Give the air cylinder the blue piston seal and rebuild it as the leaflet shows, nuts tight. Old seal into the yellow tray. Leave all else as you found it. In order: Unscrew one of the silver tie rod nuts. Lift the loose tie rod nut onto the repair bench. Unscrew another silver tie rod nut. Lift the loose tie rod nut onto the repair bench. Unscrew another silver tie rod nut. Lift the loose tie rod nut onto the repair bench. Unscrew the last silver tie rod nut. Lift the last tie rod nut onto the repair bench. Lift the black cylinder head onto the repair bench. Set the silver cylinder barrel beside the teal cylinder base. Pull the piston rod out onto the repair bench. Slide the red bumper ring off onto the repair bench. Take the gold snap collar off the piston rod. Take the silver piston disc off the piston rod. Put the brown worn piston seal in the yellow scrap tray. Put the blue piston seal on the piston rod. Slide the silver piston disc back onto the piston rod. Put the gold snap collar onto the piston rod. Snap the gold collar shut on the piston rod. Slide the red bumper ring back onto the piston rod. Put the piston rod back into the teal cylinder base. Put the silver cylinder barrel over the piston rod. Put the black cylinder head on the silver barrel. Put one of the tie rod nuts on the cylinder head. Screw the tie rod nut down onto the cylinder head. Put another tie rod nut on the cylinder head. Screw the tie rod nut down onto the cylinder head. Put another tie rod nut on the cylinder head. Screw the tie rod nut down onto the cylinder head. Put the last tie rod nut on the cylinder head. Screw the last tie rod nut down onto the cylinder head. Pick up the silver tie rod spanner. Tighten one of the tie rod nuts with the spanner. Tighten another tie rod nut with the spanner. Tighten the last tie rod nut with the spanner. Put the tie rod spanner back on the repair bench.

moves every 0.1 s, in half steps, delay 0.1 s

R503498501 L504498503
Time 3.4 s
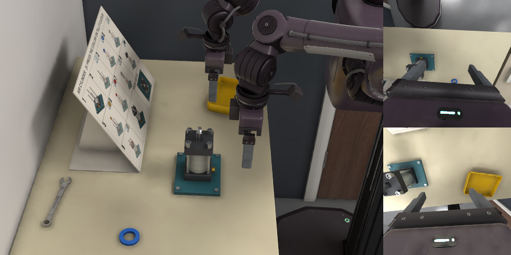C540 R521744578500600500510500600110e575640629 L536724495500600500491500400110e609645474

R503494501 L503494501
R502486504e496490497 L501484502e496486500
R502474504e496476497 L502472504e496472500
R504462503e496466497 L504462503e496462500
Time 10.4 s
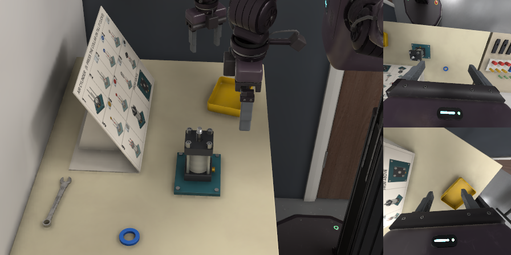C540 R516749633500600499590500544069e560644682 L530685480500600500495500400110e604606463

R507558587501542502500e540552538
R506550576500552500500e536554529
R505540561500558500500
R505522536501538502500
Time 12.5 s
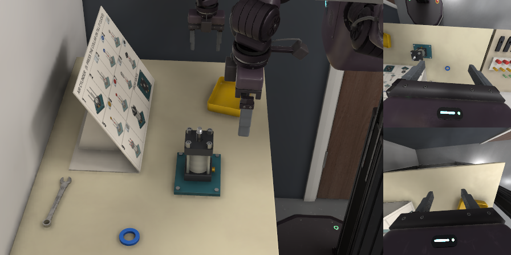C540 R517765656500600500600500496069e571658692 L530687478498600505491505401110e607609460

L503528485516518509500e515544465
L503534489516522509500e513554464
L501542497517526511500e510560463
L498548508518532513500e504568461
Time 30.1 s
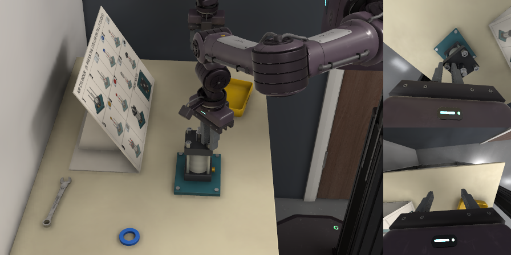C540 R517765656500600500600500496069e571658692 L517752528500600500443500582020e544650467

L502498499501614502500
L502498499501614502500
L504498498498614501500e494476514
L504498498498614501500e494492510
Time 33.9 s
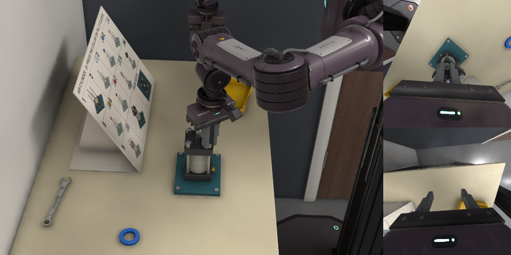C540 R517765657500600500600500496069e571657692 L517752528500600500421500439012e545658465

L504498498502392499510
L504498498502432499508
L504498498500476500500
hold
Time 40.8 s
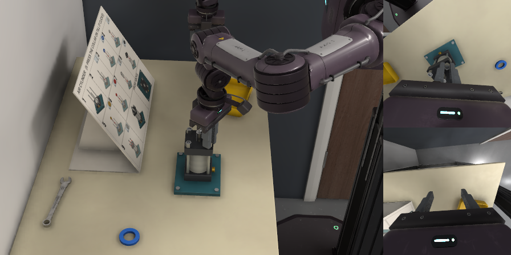C540 R517765656500600500600500496069e571657692 L517751528500600500441500420012e545657465

L504466495500542500500e503458501
L511464492498574501500e507460496
L520474487498600501500e511470492
L526488481500610500500e516482487
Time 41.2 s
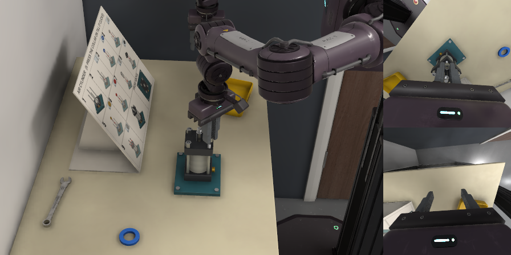C540 R517765656500600500600500496069e571658692 L518746527500600500418500443012e546651464

L531500477500612500500e519494481
L535516472500614500500e522502477
L537532471500614500500e520514478
L538552473500614500500
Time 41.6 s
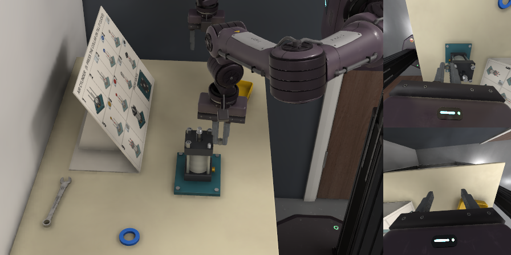C540 R517765656500600500600500496069e571658692 L524746523500600500403500525012e551649460

L535572477500612500500
L526590481501606502500e502556492
L519602485501596502500e496562497
L515604490501582502500e493560508
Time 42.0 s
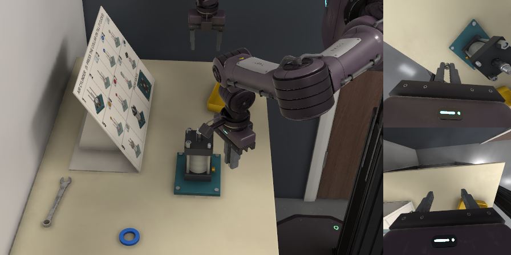C540 R517764656500600500600500496069e571658692 L531762518500600500454500589012e553657457

L509596495501568502500e487552514
L504570498501542502500e486536516
L502544499499518503510
L502518499501504502508
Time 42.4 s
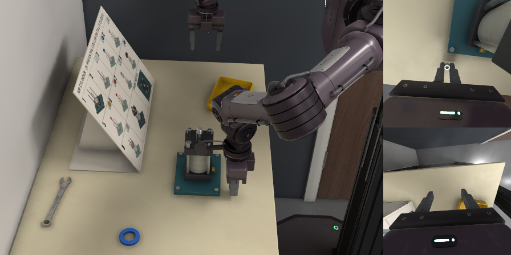C540 R517765656500600500600500496069e571658692 L533782516500600500503500600012e551668459

L502504499500500500500
hold
L502500499
hold
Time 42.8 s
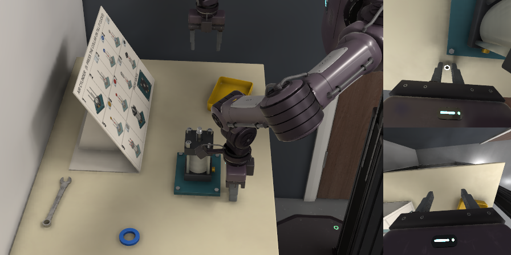C540 R517765656500600500600500496069e571658692 L533785516500600500505500600020e550669460

hold
hold
hold
L500460500500510500500
L499422503500524500500
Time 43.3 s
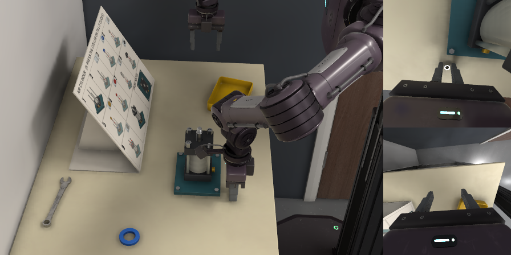C540 R517765656500600500600500496069e571658692 L533784516500600500506500600020e550669460

L497400506500538500500
L490392510500552500500
L483392518500560500500e497442504
L475394525500564500500
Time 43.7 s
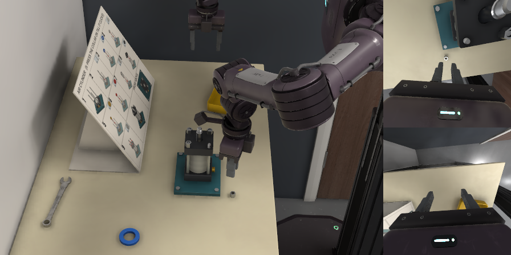C540 R517764656500600500600500496069e571658692 L531762518499600501537500593020e554659457

L465398532499570498500
L457406539499574498500
L447416549500582500500e465444550
L440430557500592500500e460432569
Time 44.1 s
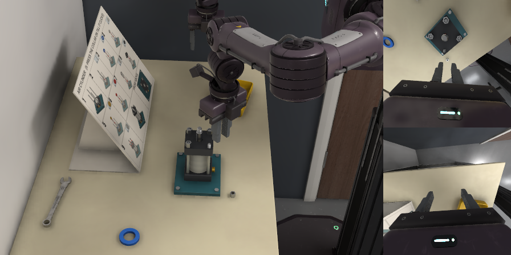C540 R517765656500600500600500496069e571657692 L522740526500600501580500559020e550648461

L436462559498602501500e454446581
L438496558498608501500
L451542544500606500500
L468576529502596499500
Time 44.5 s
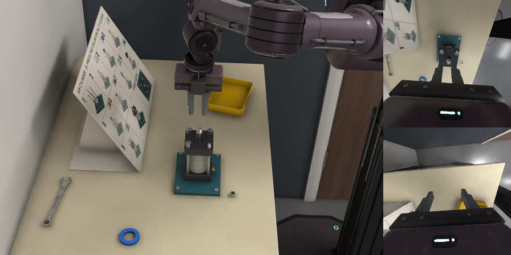C540 R517765657500600500600500496069e571658692 L508735539500600500599500485020e541637477

L486578512501564502500
L498560501501532502500
L504540495501512502500
L504524495501502502480
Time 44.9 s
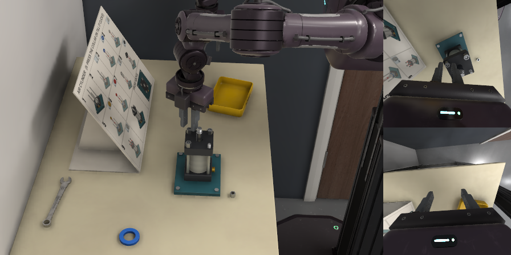C540 R517765656500600500600500496069e571658692 L504750542500600500584499446020e535642485

L502510499
hold
hold
hold
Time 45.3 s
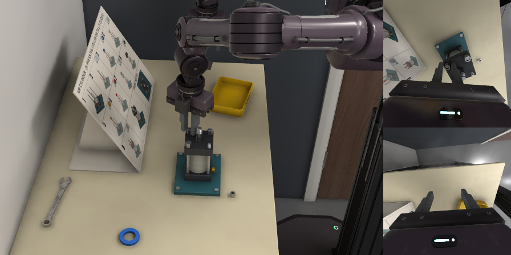C540 R517765657500600500600500496069e571658692 L504753542500600500584500446013e534644485

hold
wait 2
L504498498500450500500
L504498498500400500500
L504498498502386499500
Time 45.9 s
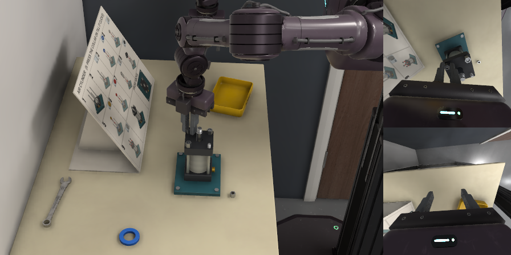C540 R517765657500600500600500496069e571658692 L504753542500600500591500460012e534645485

L502498499502384499500
L502498499500384500500
L502498499500384500500
L502498499500384500500e500518496
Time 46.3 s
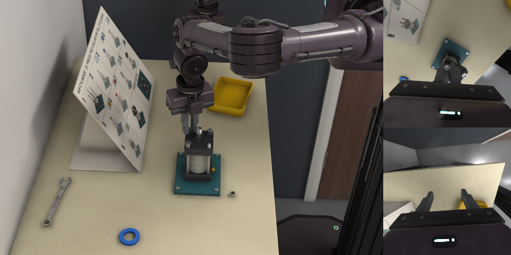C540 R517765656500600500600500496069e571658692 L504753542500600500589500545012e535652482

L502498499500384500500
L502498499500382500500e499514498
L502498499500382500500e498502501
L504498498500384500500
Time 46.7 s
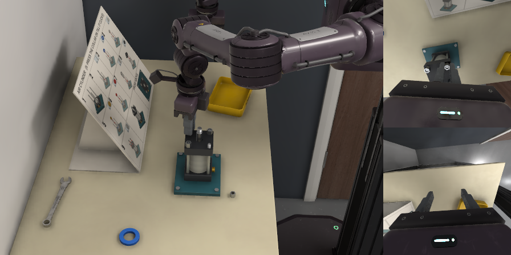C540 R517764656500600500600500496069e571658692 L504753542500600500520500598012e535656480

L504498498500384500500e499500503
L504498498500384500500
L502498499500384500500e497496504
L502498499500382500500e497496506
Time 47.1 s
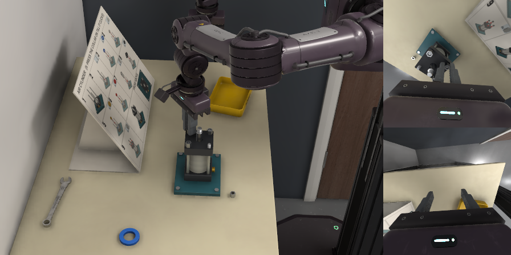C540 R517765656500600500600500496069e571658692 L504752542500600500436500577012e535656480

L502498499500382500500e497496504
L504498498500384500500e498500505
L504498498500384500500e499504503
L504498498500384500500e498500501
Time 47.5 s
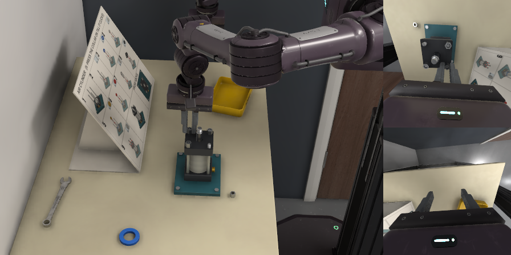C540 R517765656500600500600500496069e571658692 L504752542500600500400500498012e535655480

L504498498502384499500e499502498
L502498499502384499500e498494505
L502498499500382500500
L502498499500384500500e500518496
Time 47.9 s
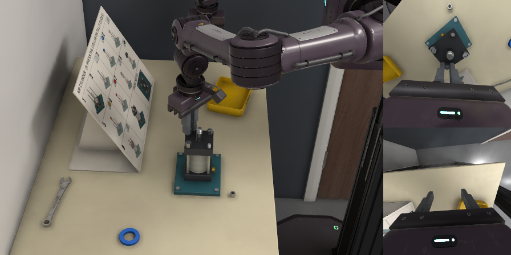C540 R517765656500600500600500496069e571658692 L504752542500600500439500421012e535655480

L504498498500392500510
L504498498500432500508
hold
hold
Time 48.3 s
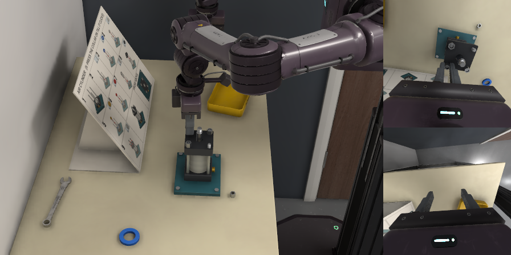C540 R517765656500600500600500496069e571658692 L504752542500600500508500400012e535659480

L501498497500508500500
L501500497500546500500e497486506
L502500499500588500500
L502498499500606500500
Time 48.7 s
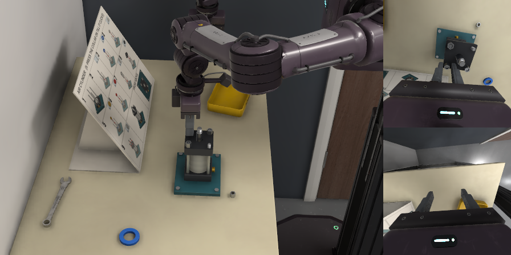C540 R517765656500600500600500496069e571658692 L504752542500600500494500400020e535657480

L504498498500608500500e498480508
L504498498500608500500
L504500498500608500500
L502500499500610500500e497478511
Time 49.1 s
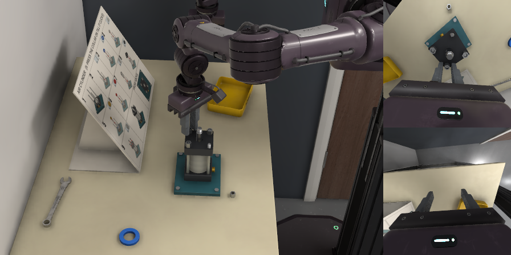C540 R517765656500600500600500496069e571658692 L504752542500600500423500436020e535653481

L502498499500610500500
L503498496500608500500e499472514
L504500498500610500500
L502498499500610500500
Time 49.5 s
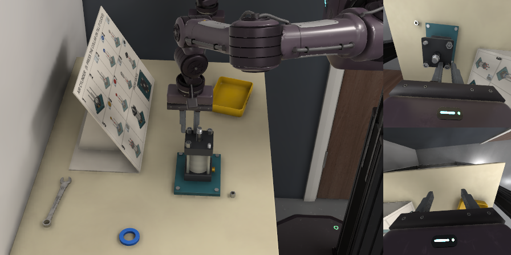C540 R517765656500600500600500496069e571658692 L505752542500600500401500515020e535648483

L502498499500608500500
L501498497501608502500e499474519
L501498497501610502500e498488510
L504498498500610500500
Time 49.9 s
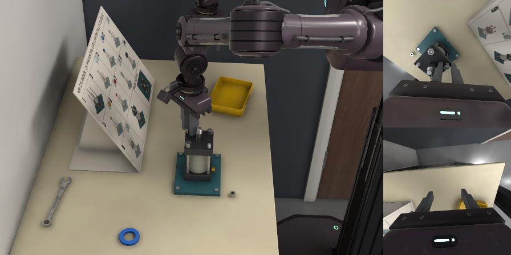C540 R517765656500600500600500496069e571658692 L504752542500600500445500583020e535642486

L504500498500608500500e497506504
L502498499500608500500
L503500496500608500500e498506501
L504498498500610500500
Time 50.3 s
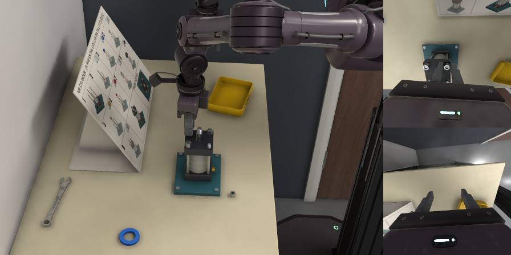C540 R517765656500600500600500496069e571658692 L504752542500600500525500597020e535641487

L504500498500602500480e498506501
L502498499500562500500
L501498497500520500500
hold
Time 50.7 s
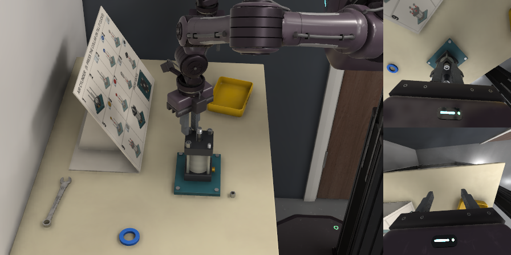C540 R517765656500600500600500496069e571658692 L505752542500600500581500559020e535642487

hold
hold
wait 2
L503500496500454500500
L504500498501408502500
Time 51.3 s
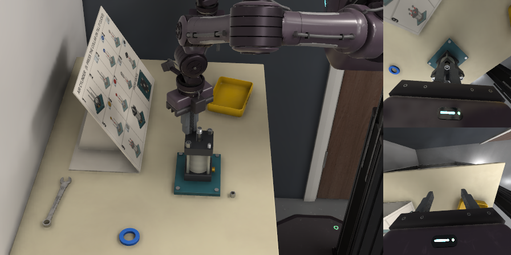C540 R517765656500600500600500496069e571658692 L504752542500600500582500558012e535642487

L504500498501392502500
L504500498502392499500
L504500498502390499500
L504500498500390500500e498522496
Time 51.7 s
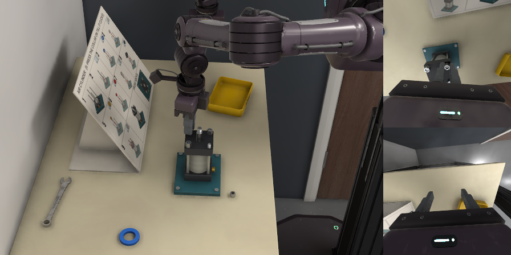C540 R517765656500600500600500496069e571658692 L504752542500600500519500598012e535648483

L504500498500392500500
L504500498500392500500
L504500498502390499500
L504500498502390499500e501520493
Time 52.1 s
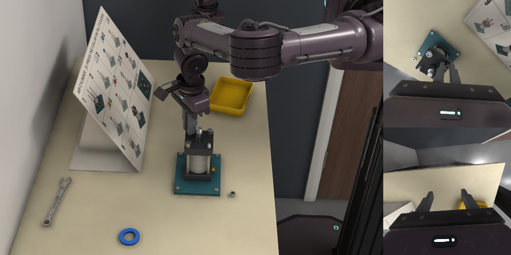C540 R517765656500600500600500496069e571658692 L504752542500600500440500580012e535653481

L504500498500392500500e498504501
L502500499500392500500e497500504
L502500499500392500500e498504501
L502500499500390500500e497498504
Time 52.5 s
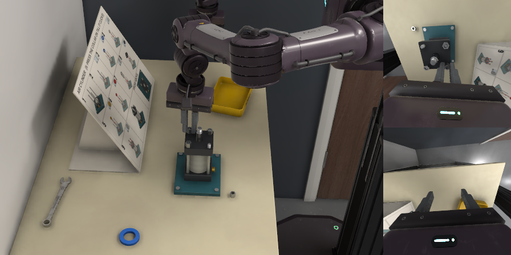C540 R517765656500600500600500496069e571658692 L504752542500600500400500508012e535655480

L502500499500390500500
L502500499500392500500e498502501
L502500499500392500500e498496501
L502500499500390500500
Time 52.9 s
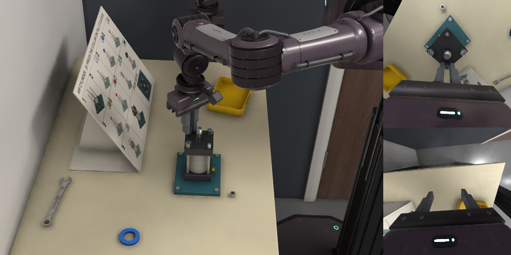C540 R517765656500600500600500496069e571657692 L505752542500600500427500432012e535656480

L502500499500390500500e500518496
L502500499503398501510
L501500497501438502508
L501500497500480500500
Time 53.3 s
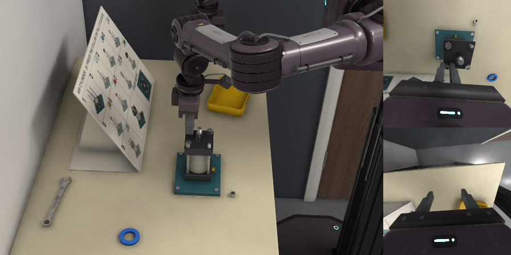C540 R517765656500600500600500496069e571658692 L505752542500600500500500400012e535658479

hold
L504498498500508500500
L504498498500548500500e497488504
L504498498500592500500
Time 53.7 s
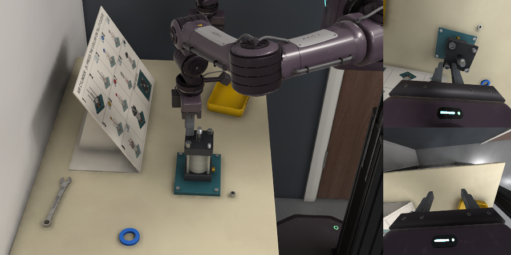C540 R517765656500600500600500496069e571658692 L504752542500600500507500400020e535659479

L502498499501610502500e497478511
L502498499500612500500
L502498499500614500500
L502498499500614500500e497478511
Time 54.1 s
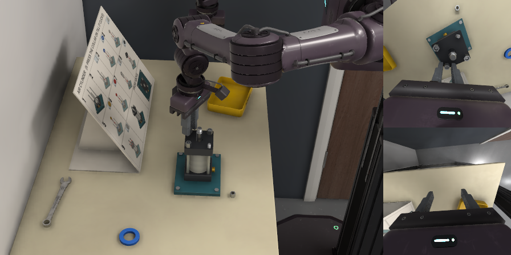C540 R517765656500600500600500496069e571658692 L504752542500600500435500424020e535654481

L504500498500614500500
L502498499500614500500e498474513
L503498496500612500500
L502498499500614500500
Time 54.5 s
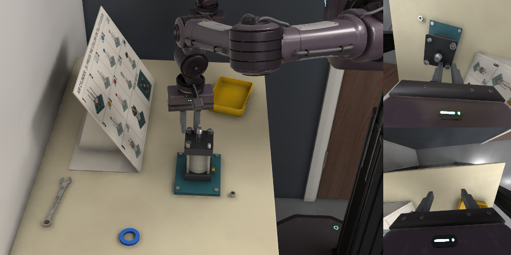C540 R517765656500600500600500496069e571658692 L504752542500600500400500501020e535649483

L502500499501614502500e498474517
L501498497501612502500
L504498498500614500500
L504500498500614500500e498492510
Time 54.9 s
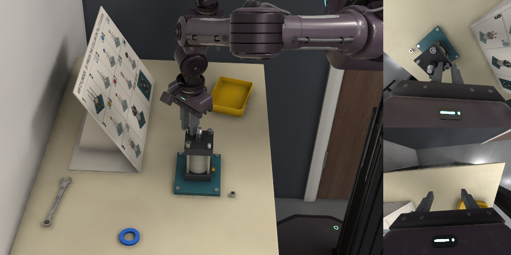C540 R517765656500600500600500496069e571658692 L504752542500600500436500577020e535643485

L502498499500612500500
L503500496500614500500e497502504
L502498499501614502500e498510496
L503500496501612502500e498506501
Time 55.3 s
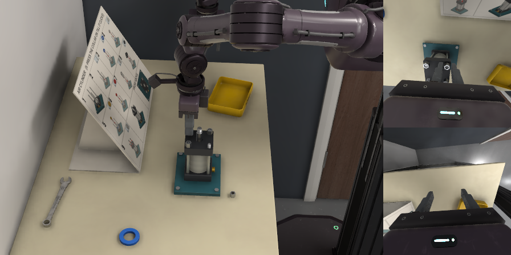C540 R517765657500600500600500496069e571658692 L504752542500600500519500598020e535641487

L503500496500614500500e497506504
L502498499500614500500
L504498498500612500500e498500505
L504498498500614500500e498504501
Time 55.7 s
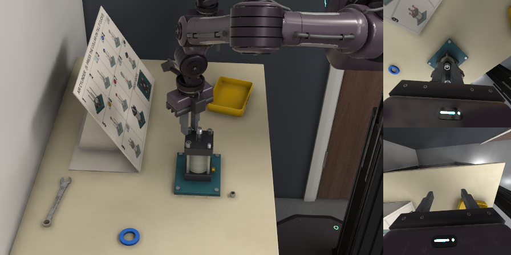C540 R517765656500600500600500496069e571658692 L504752542500600500587500549020e535641487

L502500499500614500500e496510502
L501500497500606500480
L503500496500564500500
L502498499501522502500
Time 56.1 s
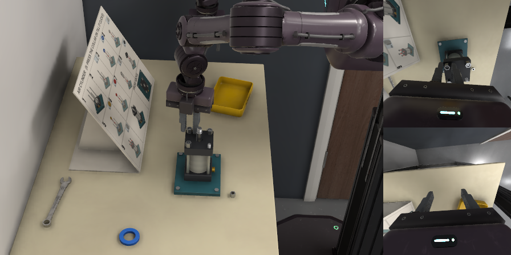C540 R517765656500600500600500496069e571658692 L504752542500600500594500467020e535641487

hold
hold
hold
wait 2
L503498496500450500500
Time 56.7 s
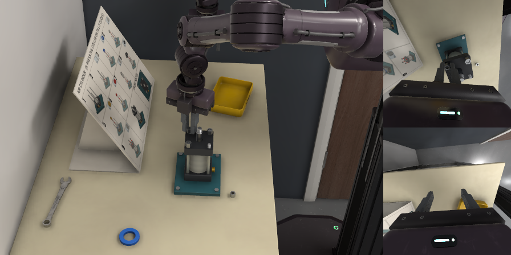C540 R517765656500600500600500496069e571658692 L504752542500600500591501458012e535641487

L503498496500400500500
L503498496500384500500
L503498496502384499500
L503498496502382499500
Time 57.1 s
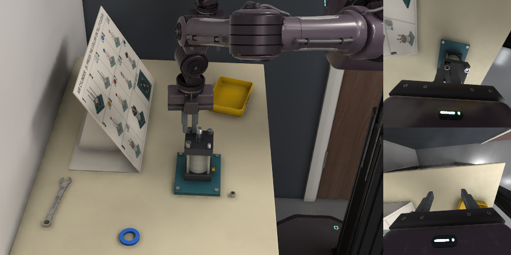C540 R517765657500600500600500496069e571658692 L504752542500600500599500516012e535645484

L504498498500382500500e498522496
L504498498500384500500
L504498498500384500500
L504498498500382500500
